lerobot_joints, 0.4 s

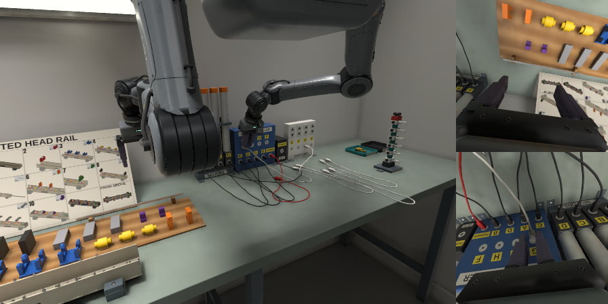R joints 20 35 -50 102 -43 -64 97, 464 -160 142, 44 0 -90, 0 100 0, 20. L joints -26 0 0 131 34 -91 -33, 314 290 203, 25 0 -97, 0 100 0, 94. Torso joints 619. Base. Camera -411 326 428, 87 -39 -31, -42 -91 -5
{"right_j1.pos": 20.3, "right_j2.pos": 35.3, "right_j3.pos": -49.8, "right_j4.pos": 102.2, "right_j5.pos": -43.1, "right_j6.pos": -64.4, "right_j7.pos": 96.7, "right_grip.pos": 21, "left_j1.pos": -26.2, "left_j2.pos": 0.4, "left_j3.pos": 0.0, "left_j4.pos": 131.4, "left_j5.pos": 33.6, "left_j6.pos": -91.0, "left_j7.pos": -33.2, "left_grip.pos": 100, "t1.pos": 618.8, "forward.pos": 0.0, "left.pos": 0.0, "turn_left.pos": 0.0}

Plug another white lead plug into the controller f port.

{"right_j1.pos": 16.1, "right_j2.pos": 49.6, "right_j3.pos": -50.2, "right_j4.pos": 109.7, "right_j5.pos": -38.8, "right_j6.pos": -51.5, "right_j7.pos": 87.2, "right_grip.pos": 21, "left_j1.pos": -26.2, "left_j2.pos": 0.4, "left_j3.pos": 0.1, "left_j4.pos": 131.4, "left_j5.pos": 33.6, "left_j6.pos": -91.0, "left_j7.pos": -33.2, "left_grip.pos": 100, "t1.pos": 618.7, "forward.pos": 0.2, "left.pos": 0.0, "turn_left.pos": 0.0}
